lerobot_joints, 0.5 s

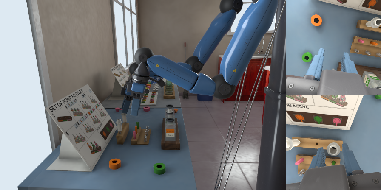R joints -19 29 68 -3 -77 4, 652 -28 133, 33 7 -94, 26 -97 2, 40. L joints 0 15 104 0 -107 0, 554 216 210, 21 0 -98, 0 -100 0, 40. Torso joints 831. Base. Camera 416 1052 499, 12 -96 -26, -99 -11 -5
{"right_j1.pos": -19.1, "right_j2.pos": 28.8, "right_j3.pos": 67.7, "right_j4.pos": -2.6, "right_j5.pos": -76.9, "right_j6.pos": 4.2, "right_grip.pos": 43, "left_j1.pos": 0.1, "left_j2.pos": 15.3, "left_j3.pos": 104.1, "left_j4.pos": 0.1, "left_j5.pos": -107.3, "left_j6.pos": 0.1, "left_grip.pos": 43, "t1.pos": 830.7, "forward.pos": 0.0, "left.pos": 0.0, "turn_left.pos": 0.0}

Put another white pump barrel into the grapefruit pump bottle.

{"right_j1.pos": -19.3, "right_j2.pos": 28.9, "right_j3.pos": 65.9, "right_j4.pos": -3.0, "right_j5.pos": -75.4, "right_j6.pos": 4.5, "right_grip.pos": 10, "left_j1.pos": 0.1, "left_j2.pos": 15.3, "left_j3.pos": 104.0, "left_j4.pos": 0.1, "left_j5.pos": -107.3, "left_j6.pos": 0.1, "left_grip.pos": 43, "t1.pos": 830.7, "forward.pos": 0.1, "left.pos": 0.1, "turn_left.pos": 0.0}
